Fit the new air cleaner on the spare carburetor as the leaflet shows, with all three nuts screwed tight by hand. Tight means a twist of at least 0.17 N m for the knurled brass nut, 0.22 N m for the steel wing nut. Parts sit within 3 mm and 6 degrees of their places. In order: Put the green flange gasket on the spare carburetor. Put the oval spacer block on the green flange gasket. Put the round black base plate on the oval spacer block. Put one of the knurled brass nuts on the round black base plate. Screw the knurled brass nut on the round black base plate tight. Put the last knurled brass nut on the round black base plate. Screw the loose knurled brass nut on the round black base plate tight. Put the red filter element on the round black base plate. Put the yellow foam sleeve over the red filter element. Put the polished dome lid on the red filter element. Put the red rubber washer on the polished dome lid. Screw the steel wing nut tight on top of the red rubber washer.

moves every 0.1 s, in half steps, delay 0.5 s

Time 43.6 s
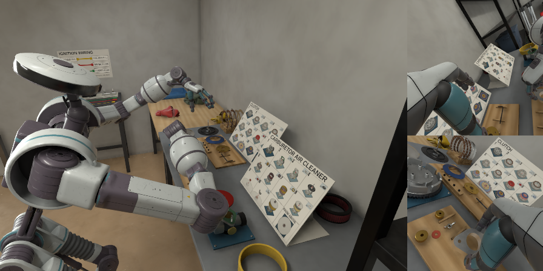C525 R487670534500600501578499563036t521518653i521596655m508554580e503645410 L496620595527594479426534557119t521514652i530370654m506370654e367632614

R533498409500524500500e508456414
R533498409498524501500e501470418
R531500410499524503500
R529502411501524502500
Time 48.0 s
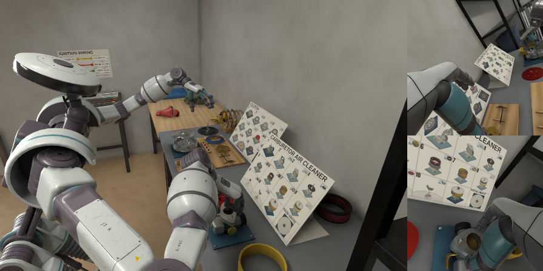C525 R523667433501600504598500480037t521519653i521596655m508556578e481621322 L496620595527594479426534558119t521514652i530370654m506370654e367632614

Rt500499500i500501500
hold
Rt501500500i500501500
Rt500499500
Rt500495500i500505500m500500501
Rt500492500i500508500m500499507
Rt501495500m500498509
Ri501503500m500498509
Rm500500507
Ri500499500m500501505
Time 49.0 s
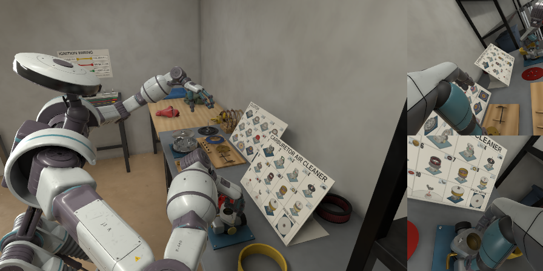C525 R523667433501600504598500480041t521516653i521599655m508556578e481621322 L496620595527594479426534558119t521514652i530370654m506370654e367632614

R500494500m500501504
R500482500
R500468500
R500458500
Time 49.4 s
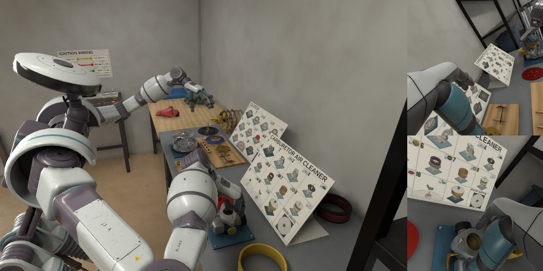C525 R523667433501600504598500480049t521510653i521606655m508553588e481621322 L496620595527594479426534558119t521514652i530370654m506370654e367632614

R500456500e507478505
R500460500e506478503
R500472500
R500486500
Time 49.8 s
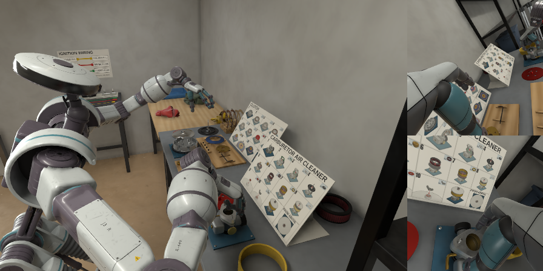C525 R523665433501600504598500480049t521510653i521605655m508554593e482620322 L496620595527594479426534558119t521514652i530370654m506370654e367632614

hold
hold
hold
Lm500501500
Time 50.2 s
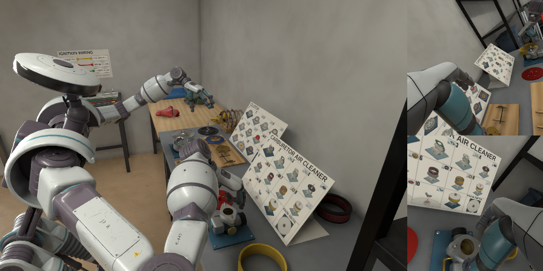C525 R523656433501600504598500480049t521510653i521605655m508554593e483616322 L496620595527594479426534558119t521514652i530370654m506370654e367632614

Li497500500m500518500
Li494500500m501556481
Li493500499m502567457
Li495500499m502552443
Lm502522458
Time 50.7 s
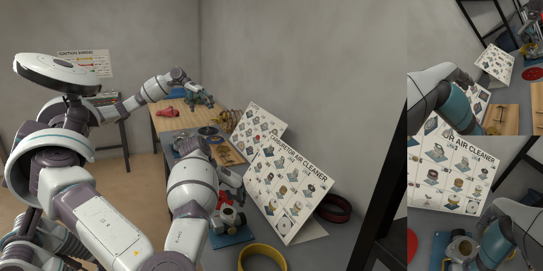C525 R523655433501600504598500480049t521510653i521605655m508554593e483616322 L496620595527594479426534558119t521514652i530370654m506370654e367632614

hold
Lm500501494
Lm500500498
hold
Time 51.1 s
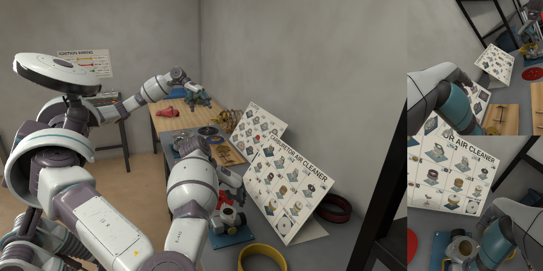C525 R523655433501600504598500480049t521510653i521605655m508554593e483616322 L496620595527594479426534557088t521514652i523371653m507440614e367632614

R500494500 L500490500t500498501i499508502
R500468493 L501450502t500495501
R499438487 L499410503t500494502i500508502
R499414482 L498390501t500491501i500507501
R498402476 L500388500t500490500i500507500
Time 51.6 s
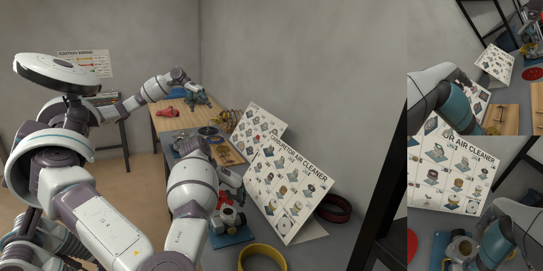C525 R523655433501600504598500480049t521510653i521605655m508554593e483616322 L496620595527594479426534557085t521514652i522371653m508446593e367632614

R498404464500498500500 L501386502t500490500i500509500
R498418448498494501500 L499386503t500494499i500509500e553444499
R494448422498484501500 L498386501t500496499i500510500e552438498
R489476402498474501500 L499386498t500494500i500511500e554436494
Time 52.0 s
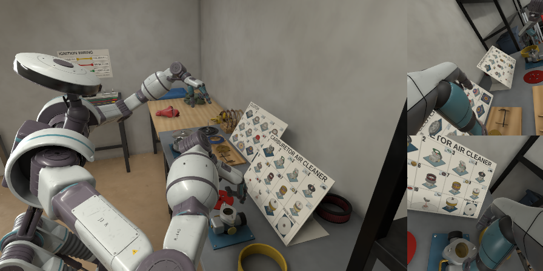C525 R523646431501600504598500480049t521510653i521605655m508554593e483612321 L496607596527594479426535557076t522509653i521379655m508446593e374627614

R486492392498470501500 L499386498t500491500i500510500e557432490
R485500391498470501500 L499386498t500490500i500510500e555430487
R489500393500470500500 L499386503t500491500i501511500e551422484
R490502395501470502500 L500388504t500491500i501511500
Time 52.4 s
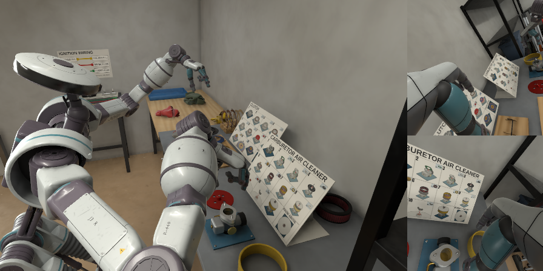C525 R523627422501600504599500483049t522510653i521605655m508554593e475605312 L496583597527594479426534557059t522498654i521391655m508446593e386615614

R489502393501472502500 L500388504t500490500i501511500
R488502391500472500500e364476461 L501388502503500501500t500490500i501511500
R490502390500472500500 L500386500t499490500i500506500
R490502395500472500500 L502386499t499490500i500505500
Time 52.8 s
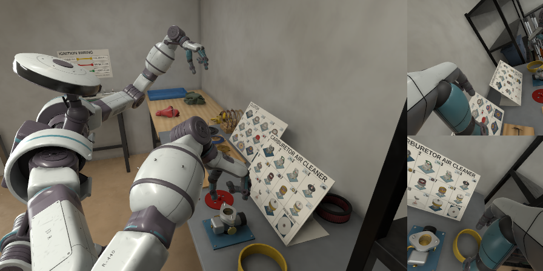C525 R520625399500600502600500505049t522510653i521605655m508554593e445598291 L496558596527594478426535557043t522488654i522404655m508446593e397600611

R490502407500476500500 L501386502t500489500
R492500426500480500500 L502388503t501496499i501506499e521382449
R498500460 L502388503t501487496i502515496m500500497e512374440
L504394502t500498500i500499500m501500500
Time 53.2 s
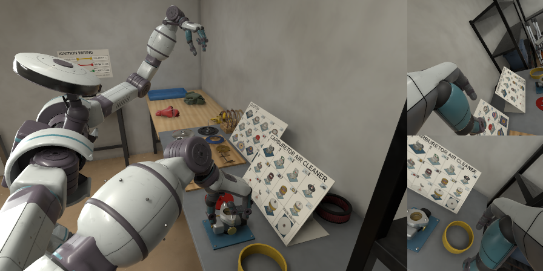C525 R517625376500600500596500527049t522510653i521605655m508554593e416593282 L496533598527594478426534557025t522477654i523417655m508446593e408580605

L504418502t500497500i500501500m501500500
R500500500 L504440500t501492498i501505498m500500498
L504450502t500501501i500496501m499500501
L502458503i499493501
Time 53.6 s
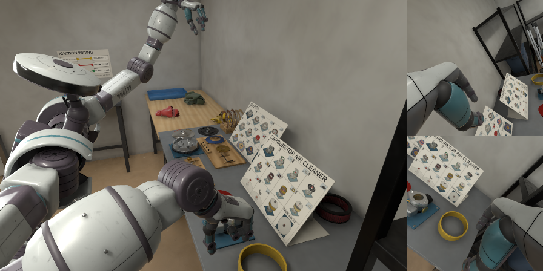C525 R516625358500600500591500543049t522510653i521605655m508554593e401590280 L496508598526594478426534557012t522466653i524423655m508446593e413554593

L500476500e486418427
Lt500502500e494464466
L503500505
hold
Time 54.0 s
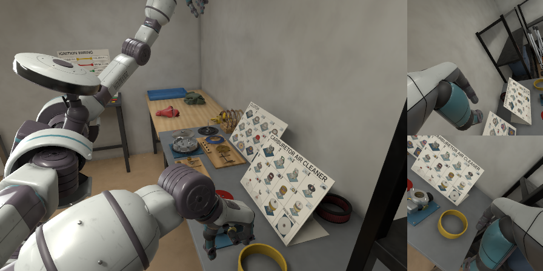C525 R516625357500600500591500542049t522510653i521605655m508554593e401590280 L496491598526594478426534557000t522458651i525430653m509446591e413531577

hold
hold
hold
L499496494
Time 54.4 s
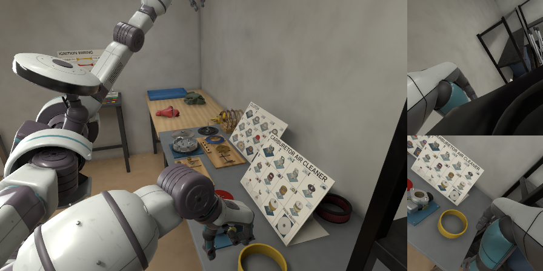C525 R515625357500600500591500542049t522510653i521605655m508554593e401590280 L495486598527594479426534557010t521463653i523421654m508446593e412520568

R499502498
hold
hold
hold
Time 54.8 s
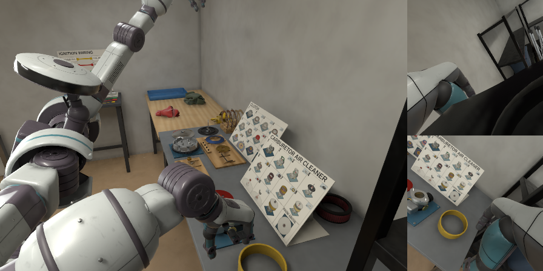C525 R516625358500600500591500542049t522510653i521605655m508554593e401590280 L496487599527594479425534557010t522463653i523421654m508446593e412520568

L503512505500498500500
L501524506500496500500
L500536512498494501500
L497534511497494502500
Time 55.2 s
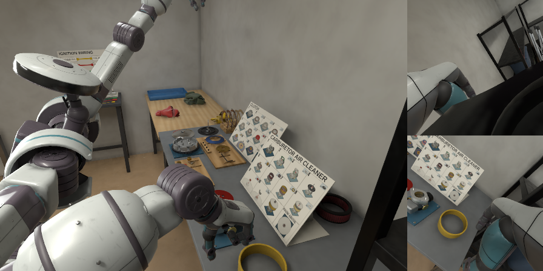C525 R516625357500600500591500542049t522510653i521605655m508554593e401590280 L496486598527594479425534557010t522463653i523421654m508446593e412520568

L497532506498496501500
L499546505498492501500
L500578512498486504500
R501500502 L500604523498482504500e473622581
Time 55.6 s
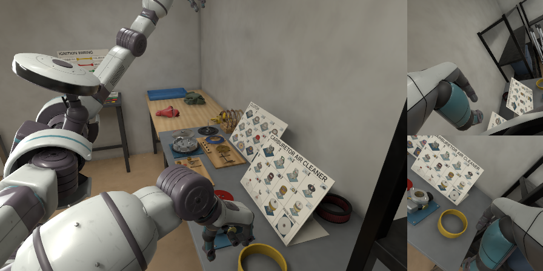C525 R515625357500600500591500542049t522510653i521605655m508554593e401590280 L496490599527594481424533556010t522463653i523421654m508446593e413534580

L499612531498480504500e454614575
L497610527496480505500e447602563
L498608520496482505500
L500606516498482504500
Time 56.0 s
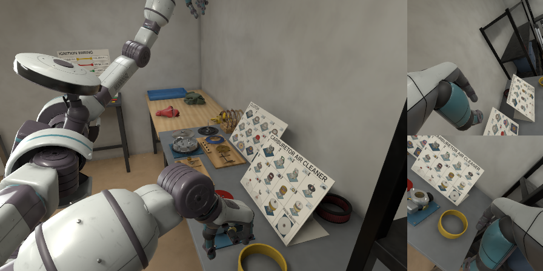C525 R515625357500600500591500542049t522510653i521605655m508554593e401590280 L496499600527594482420533551010t522463653i523421654m508446593e412551592

L501608518498480504500
L502608524497480506500
L501608530497480506500e442562527
L502606531498480504500e446562522
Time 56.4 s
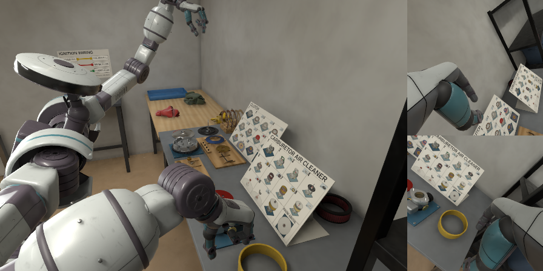C525 R516625358500600500591500542049t522510653i521605655m508554593e401590280 L495523606527595485413531538010t522463653i523421654m508446593e401574607

Re504504500 L502600536498478504500e450562517
L505596541499474505500
L508594546498468508500
L509588551498464508500
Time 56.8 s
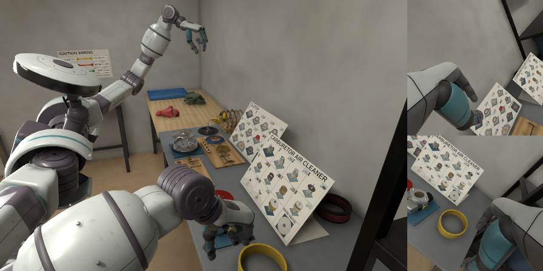C525 R516625357500600500591500542049t522510653i521605655m508554593e401590280 L496546610525596488407528524010t522463653i523421654m508446593e390590613

L510586557500464507500
L511584558500466507500
L512584560500464507500
L513584562500464507500e480516502
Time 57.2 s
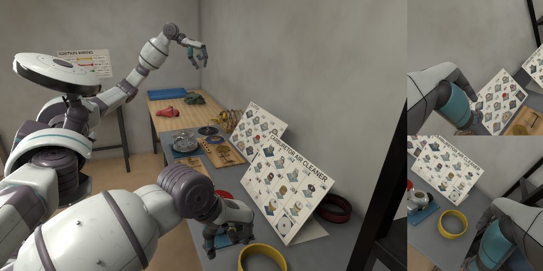C525 R516625357500600500591500542049t522510653i521605655m508554593e401591280 L496568618524597492403524506010t522463653i523421654m508446593e379602616

L513584562500464507500e485512502
L513584562500464507500e496514500
L513584562500464507500e502516499
L513584562500464507500
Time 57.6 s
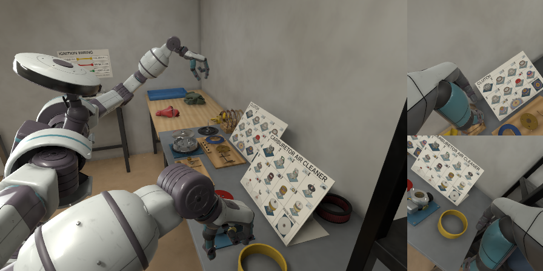C525 R516625357500600500591500542049t522510653i521605655m508554593e401591280 L498586631520598496404518480010t522463653i523421654m508446593e373607617

L513584562501464509500
L513584562501464509500
L513586562501464509500
L513586562500464507500
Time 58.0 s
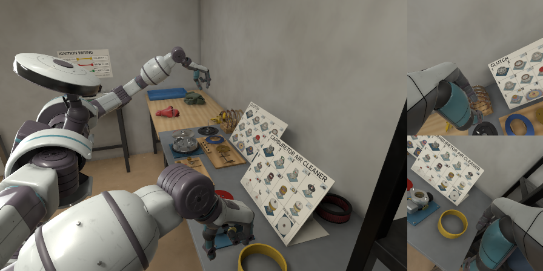C525 R516625357500600500591500542049t522510653i521605655m508554593e401591280 L500605645514599500412513455010t522463653i523421654m508446593e371610617

L514586559500464507500e534516492
L511584551501470506500
L511576540503482505500
L510574529502490503500
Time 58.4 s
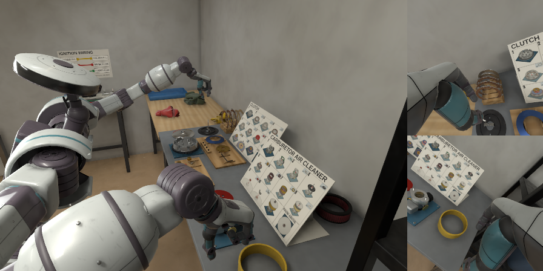C525 R516625357500600500591500542049t522510653i521605655m508554593e401591280 L502623658508600501426507433010t522463653i523421654m508446593e376615616

L512572521
L510570517
L509562516
L506544510
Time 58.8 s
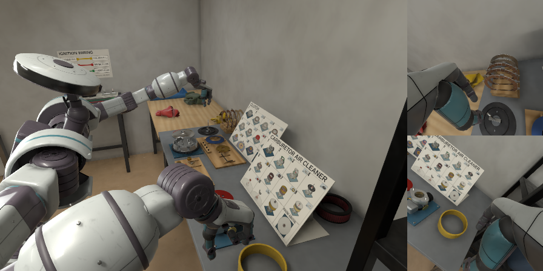C525 R516625357500600500591500542049t522510653i521605655m508554593e401591280 L504641670503600502444503417010t522463653i523421654m508446593e382619614

L503520505
hold
hold
L497518499e491502501
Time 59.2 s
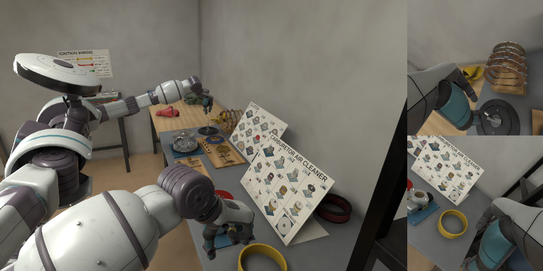C525 R516625357500600500591500542049t522510653i521605655m508554593e401591280 L506657675502600502446503416010t522463653i523421654m508446593e384624613

L495538503e489506502
L496546505e490512499
L499542503e496514498
L500532500e496510498
